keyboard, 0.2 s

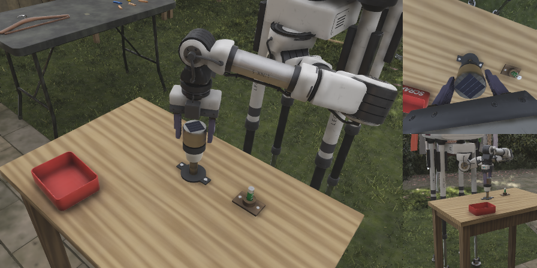R 2 505 657, 0 100 0, 99 0 -17, 67. Base. Camera 637, 2 61 79, 100 -4 0

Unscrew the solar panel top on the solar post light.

> e1
